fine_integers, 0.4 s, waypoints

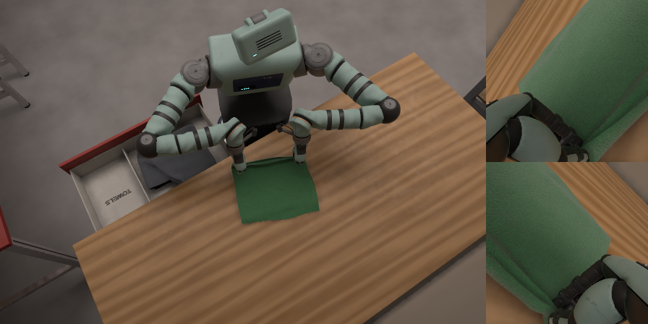R 413 -106 202, -21 -1 -98, 98 0 -21, 2, tips 12 28 105, 18 42 106, 3 42 105. L 412 110 201, -21 0 -98, -98 0 21, 0, tips 15 -27 105, 18 -41 105, 4 -38 104. Base. Camera 920 -131 1424, -40 3 -92, 14 99 -3
41259,-10648,20198,-21134,-21159,2263,155,1163,2785,10482,1782,4237,10556,312,4162,10516,41192,11023,20081,21090,-21108,-2220,5,1529,-2713,10521,1766,-4139,10520,402,-3817,10423,0,0,0

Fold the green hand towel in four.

41265,-10660,20201,-21131,-21152,2269,5709,1310,87,10393,1775,7706,10477,325,7314,10540,41201,11020,20088,21083,-21106,-2232,5740,1215,-107,10377,1729,-7847,10487,351,-7222,10560,0,0,-1
